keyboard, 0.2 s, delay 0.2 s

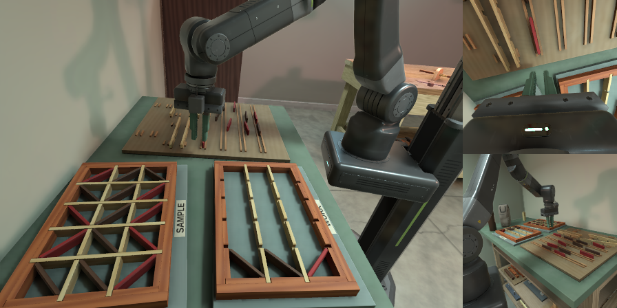R -56 296 552, 0 100 0, 99 0 -13, 16. Camera 368, 4 53 85, 100 -8 0

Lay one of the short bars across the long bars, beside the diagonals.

> a15 f4 w23 q3
